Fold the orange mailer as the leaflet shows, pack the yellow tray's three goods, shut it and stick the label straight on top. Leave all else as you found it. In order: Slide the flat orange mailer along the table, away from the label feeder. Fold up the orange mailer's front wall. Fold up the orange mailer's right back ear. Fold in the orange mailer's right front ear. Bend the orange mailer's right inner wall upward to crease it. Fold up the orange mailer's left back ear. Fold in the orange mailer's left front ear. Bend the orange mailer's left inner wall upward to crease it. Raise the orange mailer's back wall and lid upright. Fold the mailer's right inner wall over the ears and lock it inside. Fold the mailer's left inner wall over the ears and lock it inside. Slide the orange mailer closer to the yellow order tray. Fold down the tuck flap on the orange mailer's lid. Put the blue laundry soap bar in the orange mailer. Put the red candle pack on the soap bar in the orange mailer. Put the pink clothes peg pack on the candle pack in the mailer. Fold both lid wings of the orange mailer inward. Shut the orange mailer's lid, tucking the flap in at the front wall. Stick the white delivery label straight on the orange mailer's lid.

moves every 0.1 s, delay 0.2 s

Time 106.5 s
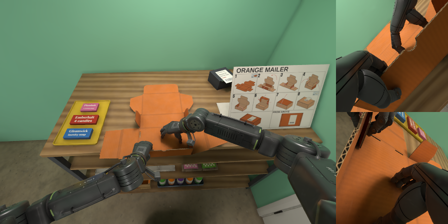C550 R504654341499600501406498534074t513496605i518583605m503582605r489584602l477583588e585594292 L479647319503597523486523404010t513469603i518447605m503447604r490449602l476447592e405612256 E497549

Rt503500500m498500502 L498462497502502492500r500502500l500502500e485487503
L498459497502502492500t500501500m500500501
Rt502499501m498501502 L499469497501502494500i500499500
L500482499i500499500
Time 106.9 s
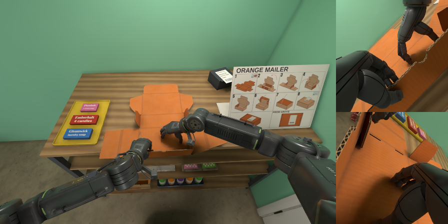C550 R504654341498600501406498534074t513496604i518583605m503583605r489584602l477583588e585594292 L479637318511596524486526404014t513473604i518447605m503446605r490451602l477449592e401609257 E497549

L500494500t500505500i500497500m500497500r500492500l500493500
L500499500500500499500t500506501i500496501m500496500l500491500
Lr500493500l500493500
Lr500497500
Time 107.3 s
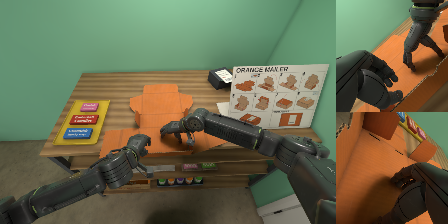C550 R504654341498600501406498534074t513496605i518583605m503582605r489584602l477583588e585594292 L479632318514596524485526405019t513476604i518445605m503444605r489446602l477444592e400608257 E497549

Rm499502501 Ll500499500
Rt502499499
hold
Rt501499499 L499500500r500499500l500499500
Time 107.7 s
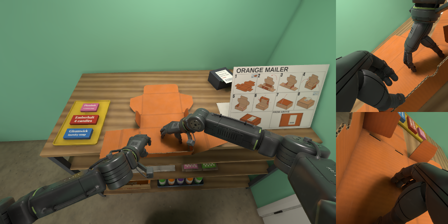C550 R504654341499600501406498534074t513496605i518583605m503582605r489584602l477583588e585594292 L479632318515596524486526405023t513479605i518443606m503443605r489443602l477441592e399608257 E497549

Rm499502502 L483501496503502503500t500506500i500494500m500494500r500493500l500493500
Rt501499500 L462501491507505506500t500512500i500488500m500488500r500490500l500488500
L444502486510507509500t500516500i500484499m500485500r500484500l500485499
Rm498502501 L435503485511508510500m500488500
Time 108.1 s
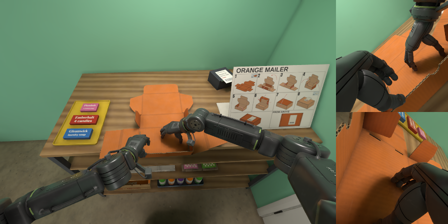C550 R503654341498600501406498534074t513496604i518583605m504583605r489584602l477583588e585594292 L475632317513596527483529406034t513483605i518437606m503437605r489437603l477435592e395605254 E497549

L434511489513507508500e453445460
Rm498503501 L436519496515504506500i500498500e464452463
L439529503517501503500e478467467
Rt501500500 L443537508518499502500t500501500e491486472
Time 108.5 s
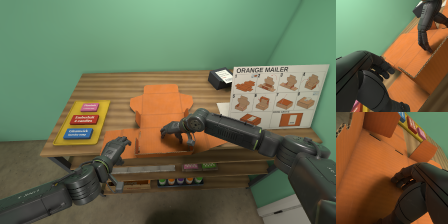C550 R504654341499600501406498534075t513496604i518583605m503582605r489584602l477583588e585594292 L454635314507591540474540412057t513495605i518426605m503426605r489425602l477425591e379588242 E497549

L454543511516499501500e501504480
Rt501501501 L466547511512499501500
Rm499504502 L480544513507500500500
L489537516
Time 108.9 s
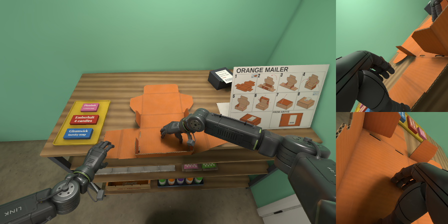C550 R504654341499600501406498534074t513496604i518583605m503583605r489584602l477583588e585594292 L437647318505583556474555421058t513496605i518425605m503426605r489425602l477424591e378587234 E497549

L496525522
Rm499504501 L498512527
L500495526500500502500
L501479521500501505500
